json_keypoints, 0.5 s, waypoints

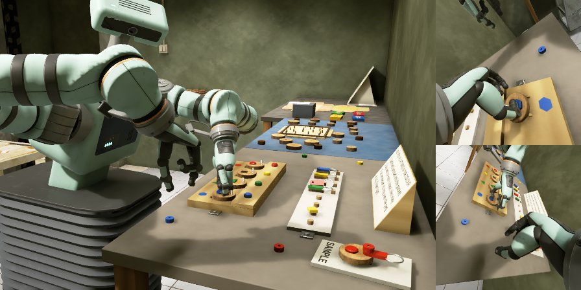R 503 -318 914, 0 0 -100, 50 87 0, 18, tips 13 18 105, 13 61 106, 5 36 63. L 511 -140 833, 0 0 -100, -51 86 0, 17, tips 14 -19 90, 14 -60 92, 5 -37 62. Base. Camera 776 -846 1118, -35 91 -23, 93 37 1
{"right": {"points": [503.1, -318.0, 1033.9, 493.9, -334.0, 913.9, 512.6, -301.4, 914.0], "thumb": [12.9, 18.2, 104.7], "index": [12.7, 60.7, 105.8], "middle": [5.4, 36.2, 62.6]}, "left": {"points": [511.9, -140.7, 952.7, 502.0, -124.4, 832.8, 520.8, -156.4, 832.7], "thumb": [14.1, -18.8, 90.1], "index": [13.9, -60.2, 91.8], "middle": [5.3, -36.9, 61.9]}, "base": [0.0, 0.0, 0.000]}

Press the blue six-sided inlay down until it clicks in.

{"right": {"points": [502.7, -317.7, 1034.2, 493.5, -333.8, 914.2, 512.2, -301.2, 914.3], "thumb": [12.7, 18.2, 104.6], "index": [12.7, 60.6, 105.8], "middle": [5.4, 36.3, 61.9]}, "left": {"points": [511.9, -140.6, 941.5, 502.1, -124.4, 821.6, 520.8, -156.2, 821.4], "thumb": [14.2, -18.7, 90.1], "index": [13.7, -59.7, 91.8], "middle": [5.3, -36.9, 61.5]}, "base": [-0.1, 0.2, 0.000]}
